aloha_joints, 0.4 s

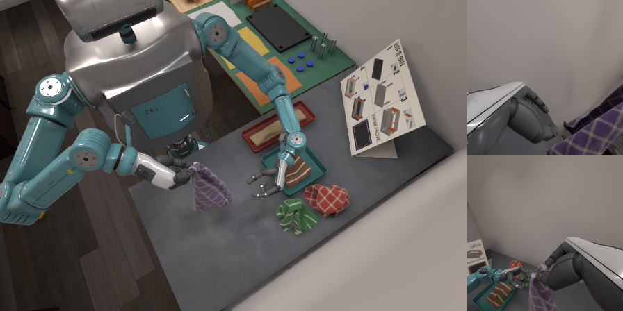R joints 84 43 -55 127 70 -69 91, 434 -28 1202, -8 70 -71, 99 12 0, 0, tips 16 42 123, 17 52 124, 7 45 63. L joints 29 38 -31 85 125 -47 0, 499 122 976, -24 -96 -14, -97 24 0, 17, tips 15 -25 124, 15 -69 125, 6 -43 74. Torso joints 335. Base. Camera 719 -42 1781, -40 19 -90, 52 86 -5
[0.507, 0.657, -0.534, 1.476, 2.184, -0.819, -0.003, 0.18, 0.015, -0.025, 0.124, 0.015, -0.069, 0.125, 0.006, -0.043, 0.074, 1.467, 0.756, -0.961, 2.221, 1.225, -1.196, 1.585, 0.00, 0.016, 0.042, 0.123, 0.017, 0.052, 0.124, 0.007, 0.045, 0.063, 0.335, 0.000, 0.000, 0.000]

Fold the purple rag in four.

[0.469, 0.663, -0.529, 1.532, 2.176, -0.763, 0.015, 0.18, 0.015, -0.024, 0.124, 0.015, -0.070, 0.125, 0.006, -0.043, 0.074, 1.454, 0.774, -0.953, 2.133, 1.385, -1.117, 1.348, 0.00, 0.018, 0.063, 0.113, 0.021, 0.033, 0.115, 0.007, 0.045, 0.063, 0.335, 0.000, 0.000, 0.000]
